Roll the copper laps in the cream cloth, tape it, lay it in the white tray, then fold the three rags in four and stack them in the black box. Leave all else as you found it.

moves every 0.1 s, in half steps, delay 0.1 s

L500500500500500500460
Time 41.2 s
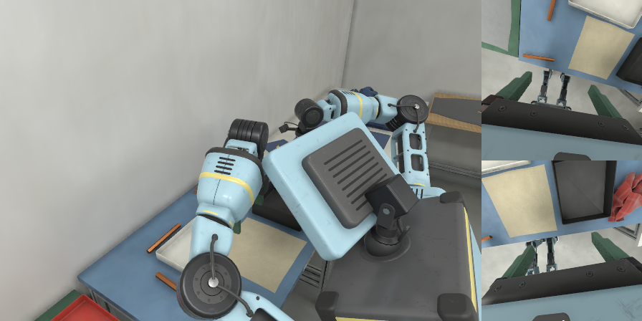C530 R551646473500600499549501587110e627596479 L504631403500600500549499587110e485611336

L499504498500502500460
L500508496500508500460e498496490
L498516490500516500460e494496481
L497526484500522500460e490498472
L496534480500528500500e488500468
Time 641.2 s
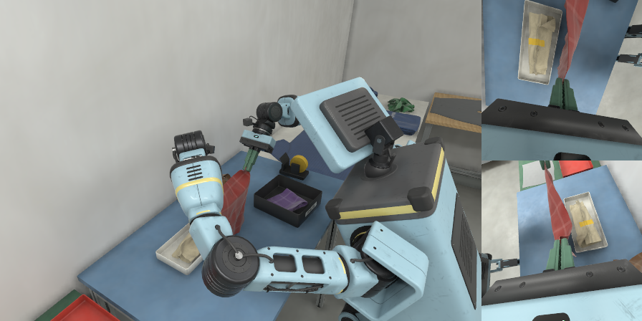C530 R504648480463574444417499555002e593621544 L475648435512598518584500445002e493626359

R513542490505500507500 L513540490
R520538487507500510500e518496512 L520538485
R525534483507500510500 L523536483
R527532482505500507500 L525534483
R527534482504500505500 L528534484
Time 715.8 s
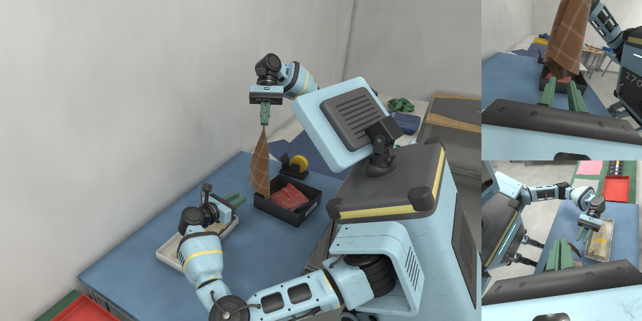C530 R519607487492567426400500510002e588613536 L500667471569511571572500430024e494677364

R513502486500482500500 L506498484500508500500
R514502483500480500500 L506498484501510502500
R515504485500480500500 L506498484499510503500
R515504485500480500500 L506496484498508501500
R515502485500480500500 L505496482498508501500
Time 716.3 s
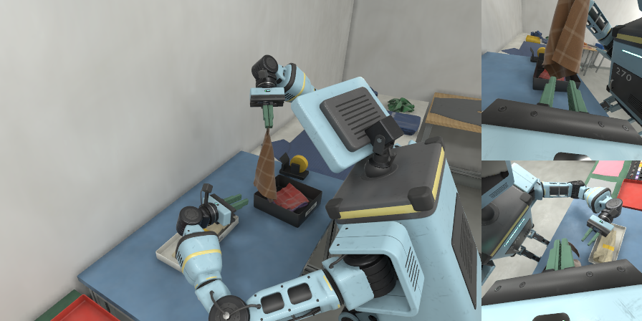C530 R523608483505567426400500493002e585614533 L502666467575512566566500425024e494676364

R514502483500480500500 L507496482498510501500
R514502483500480500500 L505496482500510500500
R515502485500478500500 L506498484500510500500
R515502485500478500500 L506498484498510501500
R513504486502480499500 L506496484499508503500e502506504
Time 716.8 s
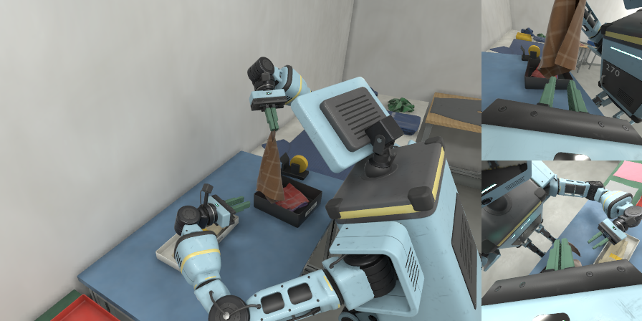C530 R527609479520567428404500473002e581614529 L503665462580513559559500419024e494676363

R513502486500482500500 L506496484501508502500e502510504
R512502488500484500500e495494489 L507498486500508500500e502506504
R509502492500488500500e499490492 L504498489500506500500
R508500494500492500500e502488495 L503500492500504500500
R505500496500494500500e502490495
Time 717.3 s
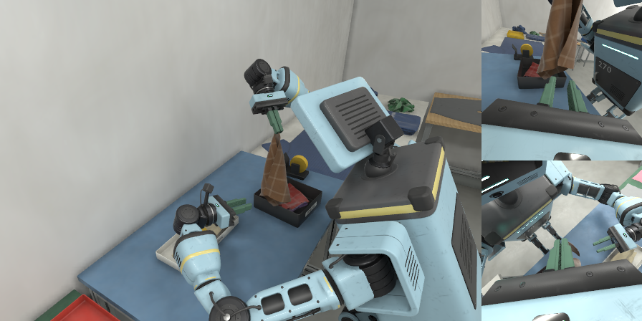C530 R530609476530567432408500460002e579613526 L505664459583514553554500416024e494677364

Re503492497 L501498497498502501500
hold
hold
hold
R500500500
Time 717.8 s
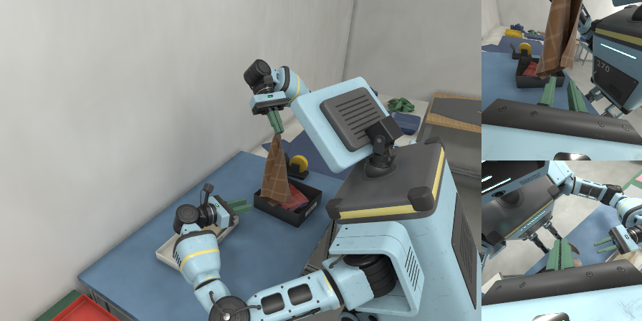C530 R530609475531567432409500458002e579612525 L505664458584514552553500415024e494677364

hold
hold
hold
hold
hold
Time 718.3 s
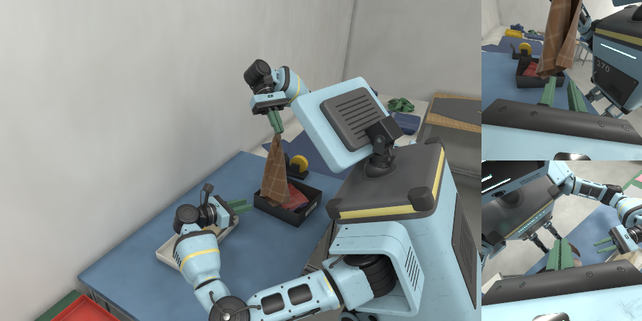C530 R530609475531567432409500458002e579612525 L505664458584514552553500415024e494676364

hold
hold
hold
hold
hold
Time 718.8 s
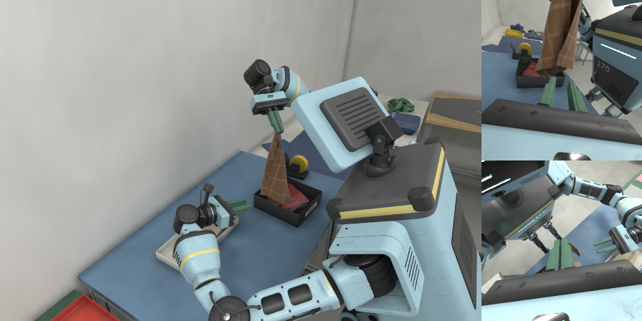C530 R530609475531567432409500458002e579612525 L505664458584514552553500415024e494677364

hold
hold
hold
hold
hold
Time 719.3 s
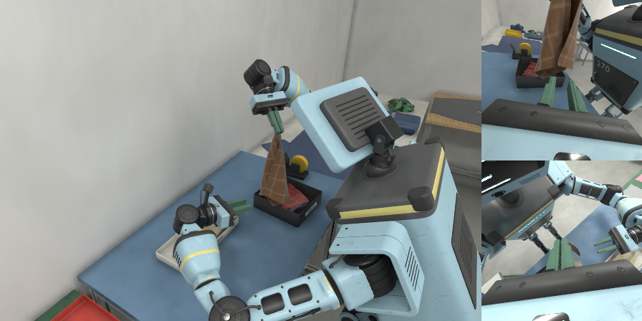C530 R530609475531567432409500458002e579612525 L505664458584514552553500415024e494677364

hold
hold
hold
hold
hold
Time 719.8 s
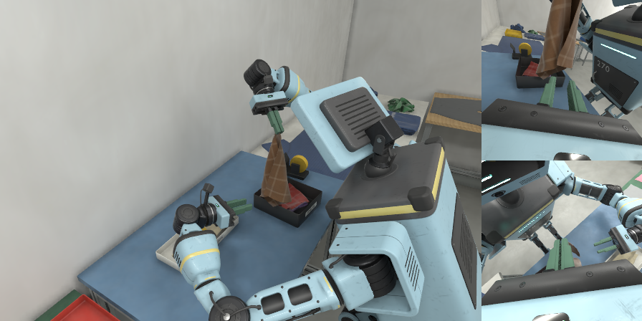C530 R530609475531567432409500458002e579612525 L505664458584514552553500415024e494677364

hold
hold
hold
hold
hold
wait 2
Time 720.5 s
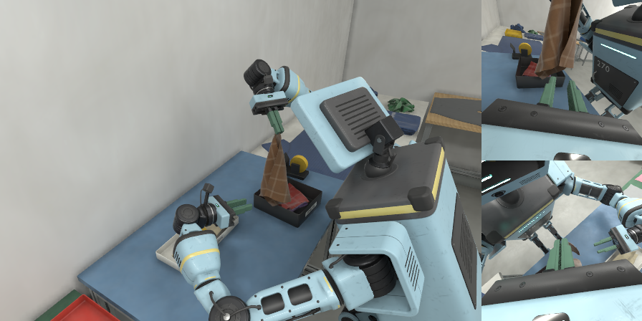C530 R530609475531567432409500458002e579612525 L505664458584514552553500415024e494677364

hold
hold
hold
hold
hold
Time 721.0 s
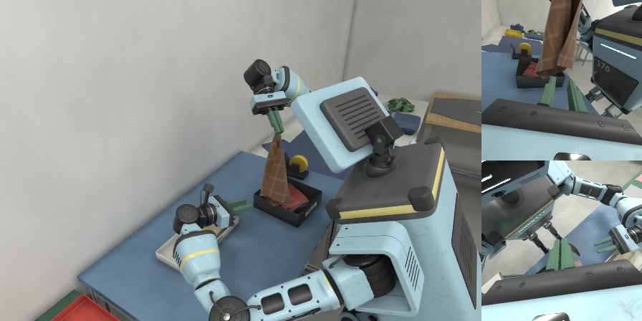C530 R530609475531567432409500458002e579612525 L505664458584514552553500415024e494677364

hold
hold
L502500504500502500500
L503500507500506500500
L507498510501512502500
L508496514501516502500
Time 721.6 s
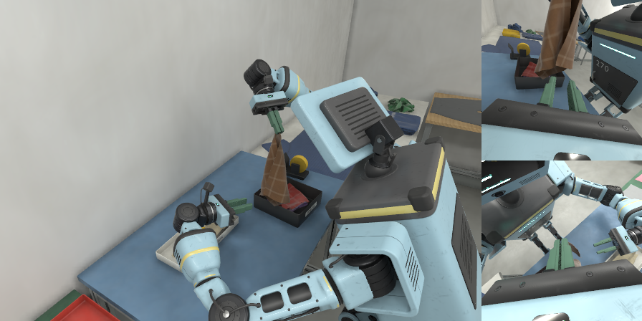C530 R530609475531567433409500458002e579612525 L506664459586514549550500413024e494677366

L511494519499520503500
L511494521499522503500
L513494520499524503500
L513496520499524503500
L511496519499520503500
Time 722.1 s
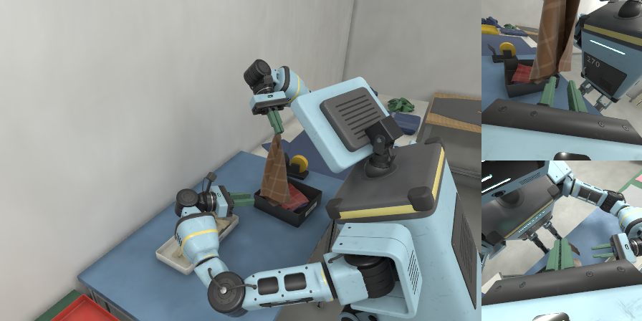C530 R530609475531567433409500458002e579612525 L509663464594516531531500405024e493674380

L509496516498518501500
L507496510500514500500
L505498507501508502500
hold
L500500500500500500500
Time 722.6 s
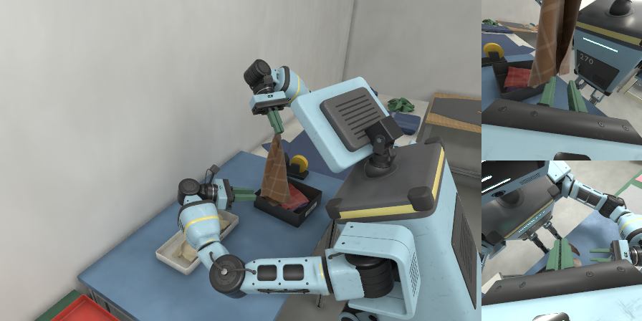C530 R530609475531567432409500458002e579612525 L511662468597518519519500402024e493672391

hold
hold
L503500503
L508502503e498496496
L517502504
L522502506
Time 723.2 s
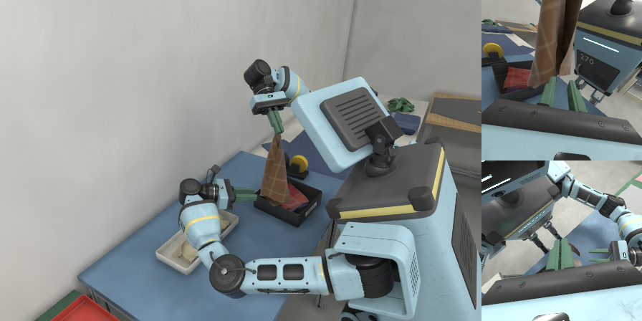C530 R530609475531567432409500458002e579612525 L512662468597518519519500402024e493672391

L525504507
L524504505
L521504504
L519504505
L519504505
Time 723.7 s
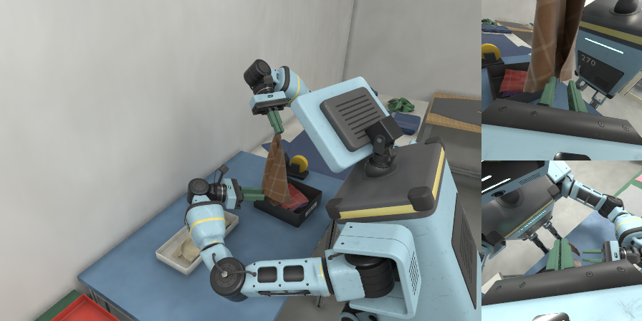C530 R530609475531567432409500458002e579612525 L518663470597518519519500402024e493674391

L517504504
L513502501
L509502501
hold
hold
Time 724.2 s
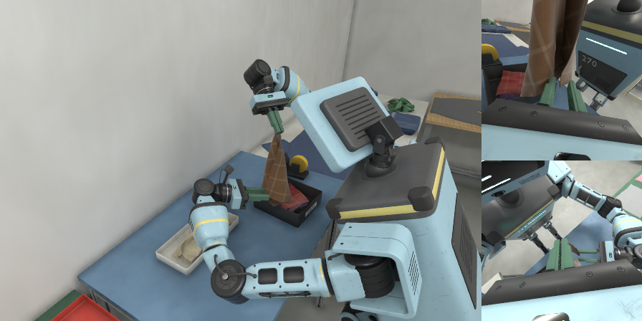C530 R530609475531567432409500458002e579612525 L522664470597518519519500402024e494675390

hold
hold
hold
hold
hold
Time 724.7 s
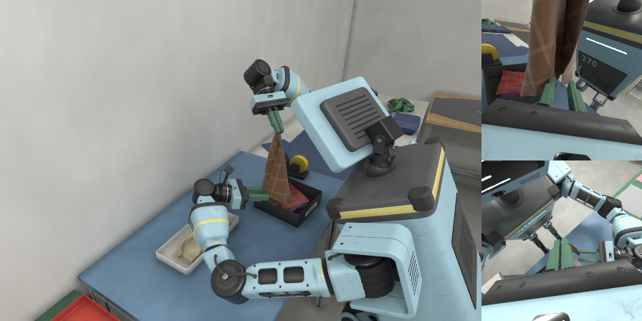C530 R530609475531567432409500458002e579612525 L522664470597518519519500402024e494675390

hold
hold
hold
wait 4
L504500498
L509500496
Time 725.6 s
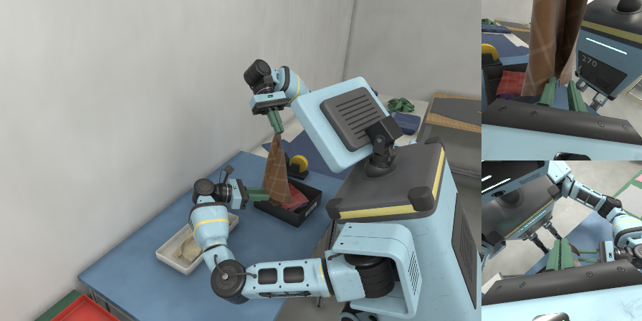C530 R530609475531567432409500458002e579612525 L522664470597518519519500402024e494675390

hold
L502502499
hold
hold
hold
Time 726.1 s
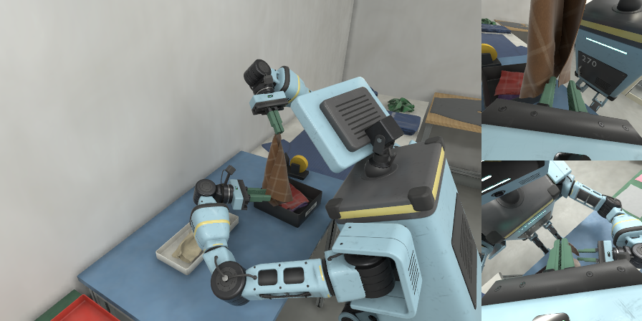C530 R530609475531567432409500458002e579612525 L523664470597518519519500402024e494676389

L500500500500500500492
hold
L500500500500500500494
hold
L500500500500500500497
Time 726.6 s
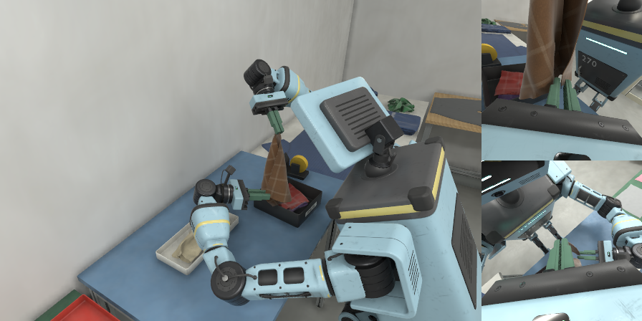C530 R530609475531567432409500458002e579612525 L523664470597518519519500402009e494676389

hold
L500500500500500500497
hold
hold
hold
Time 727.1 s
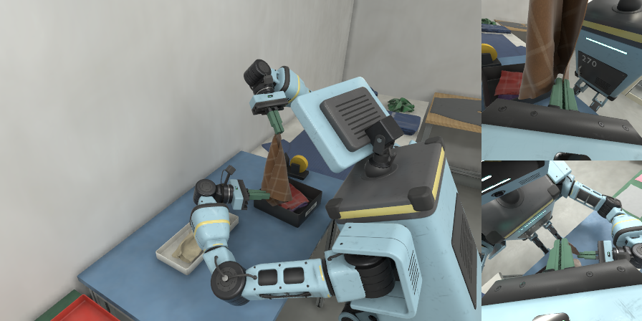C530 R530609475531567432409500458002e579612525 L523664470597518519519500402002e494676389

hold
hold
hold
hold
hold
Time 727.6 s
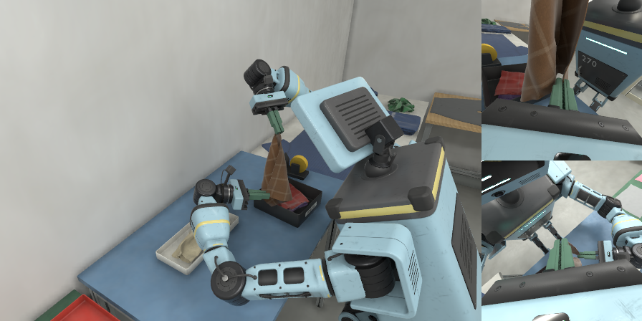C530 R530609475531567432409500458002e579612525 L523664470597518519519500402002e494676389

hold
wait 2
R498502501500502500500 L496498495499498503500
R496504500500508500500 L488496488498494505500
R491506499500514500500 L477494477497488512500
R487508499500518500500 L469492468495482518500e485474445
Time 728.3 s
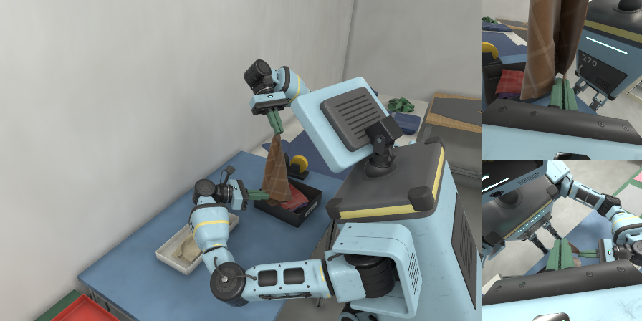C530 R530610475529567432408500461002e580612526 L522664469596520521521500402002e493675387

R485510500500522500500 L463492464493480520500e486468436
R485512500500524500500 L462492462493480520500e491470439
R486512502502524499500 L462490462493480520500e494470441
R484512503502524499500e511516521 L460490463492480521500
R483516501500526500500 L459488461490478522500
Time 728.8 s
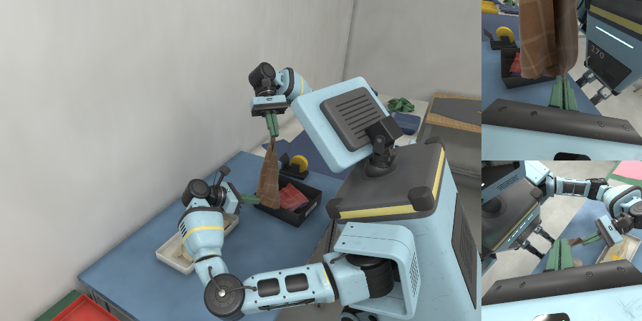C530 R526613475515567428402500480002e584613532 L512662459585538536539500408002e491668372

R481518502500526500500 L459484461489478520500
R483516501500526500500 L460484463487480521500
R483518501500524500500 L461486465487480521500
R481520502500526500500 L459482465485480522500
R481522502500526500500 L461480465485480522500e504458468
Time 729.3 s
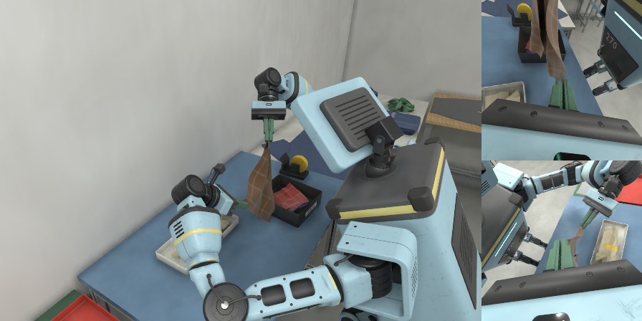C530 R521617476498568426400500504002e587617538 L501658448567558546557499418002e491659359

R481522502502524499500 L462478466484480522500
R481522502502524499500 L462476468483480521500
R480524500500524500500 L463476470481482521500
R479526502500524500500 L462474473481482521500
R479528502500524500500e516496511 L464470476478482520500
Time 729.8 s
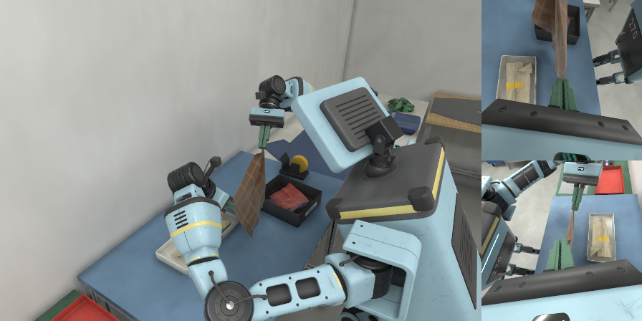C530 R516624476481568430404500527002e592619543 L491652439545577545571500429002e492649353

R478528501502522499500 L467470479477484518500
R481528502502522499500 L471468482477486518500
R478530501500520500500e506498504 L471466484476488519500e502448519
R478530501500518500500e503502503 L473466488476490519500e505440517
R481528502502516499500 L476466491477490518500e507440521
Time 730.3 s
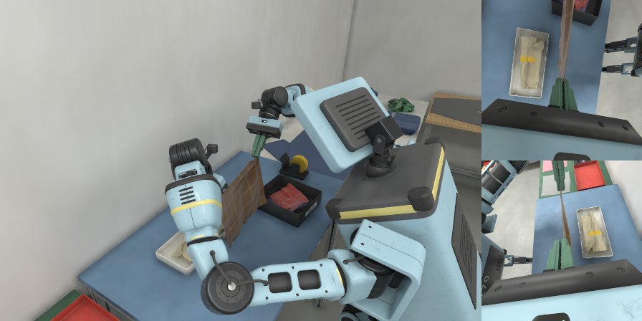C530 R510632476467569436411501546002e594618545 L482643433525591532580499441002e492637357

R486522502502512499500 L482474495482492514500e507454517
R490514502500508500500 L489484496489496509500e506470508
L494492496495498504500
hold
hold
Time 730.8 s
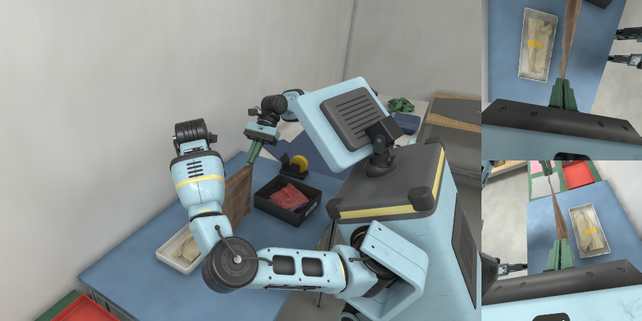C530 R507637476461569439416500555002e595619545 L478637432513597520584500445002e493627361

hold
hold
hold
hold
hold
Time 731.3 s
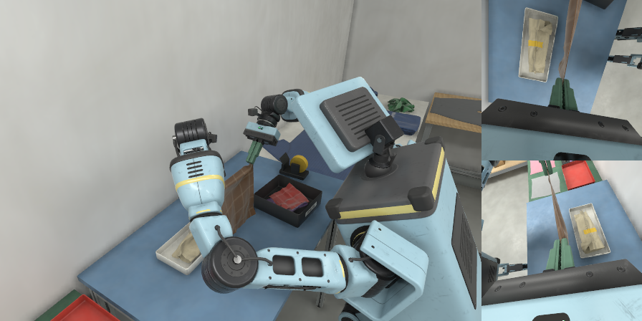C530 R507637476461569439416500555002e595619545 L478637432513597520584500445002e493627361

hold
hold
hold
hold
hold
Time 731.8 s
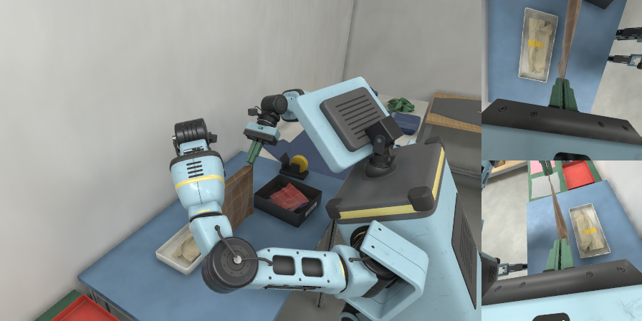C530 R507637476461569439416500555002e595619545 L478637432513597520584500445002e493627361

hold
hold
hold
hold
hold
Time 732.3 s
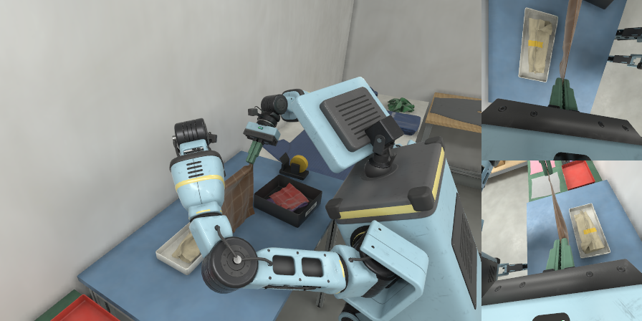C530 R507637476461569439416500555002e595619545 L478637432513597520584500445002e493627361

hold
hold
hold
R497504503 L496504502
R492512506 L491508504e502494499
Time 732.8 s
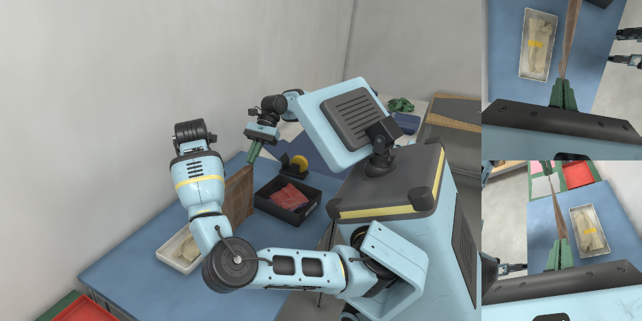C530 R507637476461569439416500555002e595619545 L478637432513597520584500445002e493627361

R484520509 L484514509e504488498
R480526513 L479518511e503490501
R480532513 L480524513e503492501
R483538512 L483528512
R492538506 L491528504
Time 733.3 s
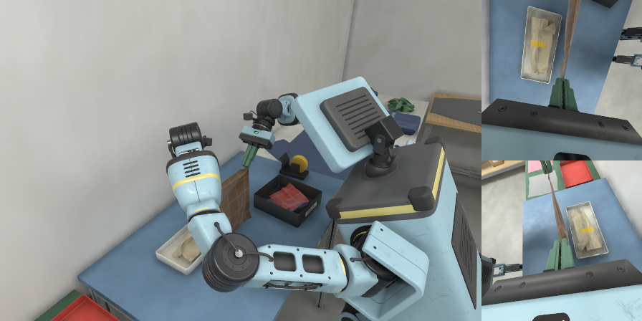C530 R502643478461569439416501554002e592623545 L473641434513597520584500445002e493625361

R500536500 L499530498
R512532493 L511530491
R521528489 L520528485
R528524484 L527526482
R529524481e517494510 L529528481
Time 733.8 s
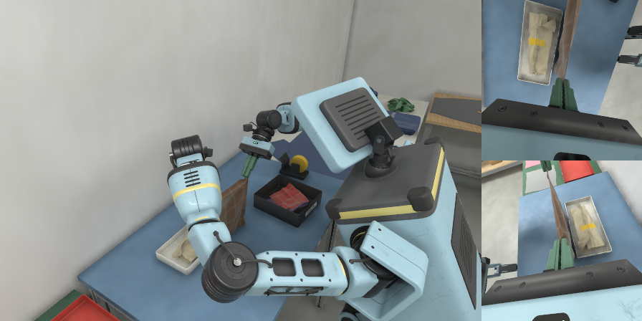C530 R503652478461569439416500554002e593627547 L475650433513597520584501445002e493629357

R527526482e515496509 L527530482
R526526484 L525532483
R526530484502500499500 L525532483499500498500
R524530485 L523532483497500497500
R523530483 L523534483497500497500e508506477
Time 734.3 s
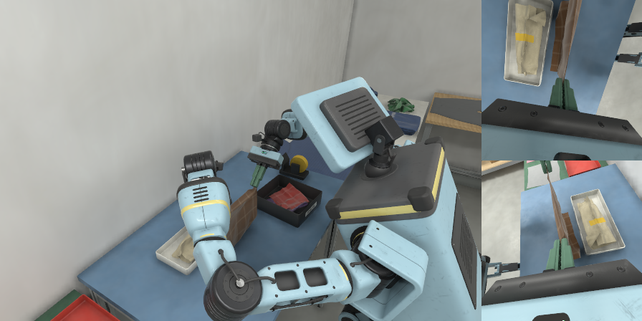C530 R511659473461569440416500555002e597628550 L482658429513597520584500445002e495634349

R525532483501500497500 L523536483497500497500e508506477
R525532483 L525534483497500497500e506516478
R523532483 L525534483497500497500e507512480
R524534485502500499500 L525534483497500497500e507514480
R526528484 L525530483497500497500e506510484
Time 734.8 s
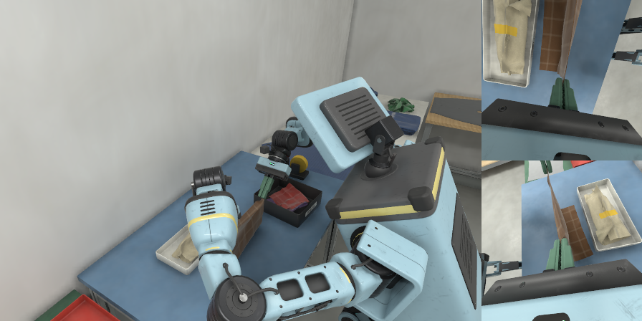C530 R517668469461570440416500555002e599629551 L489668424515597517584496445002e497637343

R527528482 L525530483496500495500
R529528481501500497500e504490500 L527530482496500495500
R529528481 L528530479496500495500
R528528479 L528530479496500495500
R528528479 L529530481496500495500
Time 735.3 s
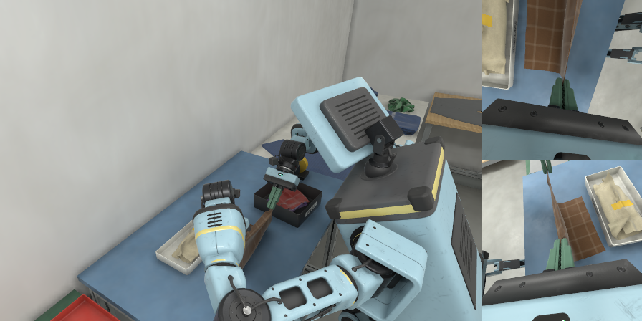C530 R525676464462571441416500555002e600628552 L496676420519597514583492445002e499640338

R529526481502500499500 L529528481496500495500
R531526480 L529526481496500495500
R533524479502500499500e497486493 L530524478496500495500
R532522478e497480493 L532522478496500495500
R534516477502498499500 L534518477495500493500
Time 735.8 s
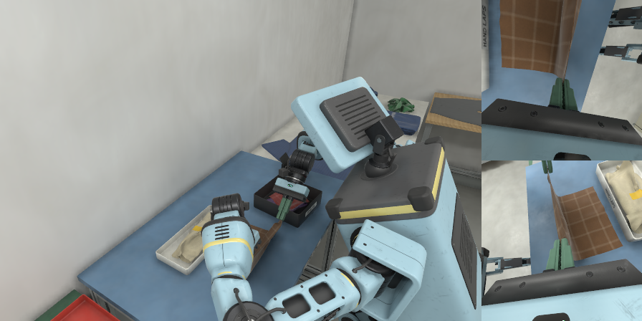C530 R533684459462572442416500555002e599626551 L504684414523597510583486446002e501643333

R535512476503498497500 L534514477495500493500
R534510479 L534510477495500493500
R533502479 L532500478495500493500
R529494481504500498500 L529492481495500493500
R521492484 L522490486496500495500
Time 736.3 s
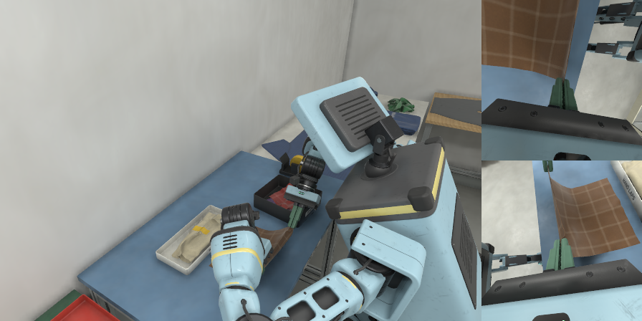C530 R542686453463573443416500554002e598623549 L513687408528596506582479447002e504644328

R515492489e499484492 L513492490498500496500
hold
L502498499
L500500500
hold
